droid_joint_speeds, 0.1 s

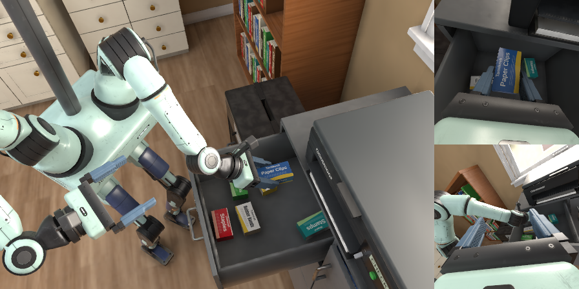R joints 19 1 -7 117 70 84 67, 319 -169 1078, 34 94 -8, 87 -34 -36, 94. L joints -51 54 -39 98 112 -38 126, 479 107 817, 53 52 -67, 70 -72 -1, 53. Torso joints 272. Camera 695 -350 1682, -37 45 -81, 85 52 -11

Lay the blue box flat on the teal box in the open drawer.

[0.00, 0.00, 0.00, 0.00, 0.00, 0.00, 0.00, 0.00, 0.46, 0.45, 0.27, -0.88, 0.25, -0.15, -0.38, 0.46, 0.000]
